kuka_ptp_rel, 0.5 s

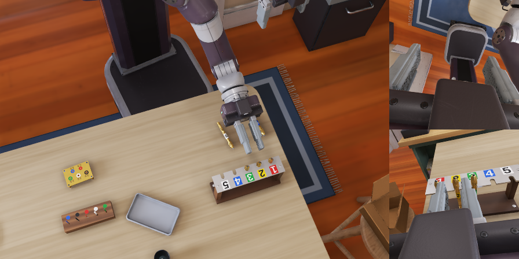R joints -32 75 10 73 45 -63 -16, 642 18 115, 98 -13 -17, -14 -99 0, 22. L joints 0 17 9 100 0 55 0, 425 189 293, 0 0 -100, 0 -100 0, 94. Torso joints 755. Camera 934 -298 1179, -35 18 -92, 45 90 0

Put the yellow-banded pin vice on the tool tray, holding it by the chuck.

R: PTP_REL {A1 2.34, A2 5.25, A3 -2.72, A4 -7.40, A5 -0.80, A6 3.91, A7 -2.65}
L: PTP_REL {A1 0.07, A2 0.10, A3 0.00, A4 -0.09, A5 0.00, A6 -0.01, A7 -0.07}
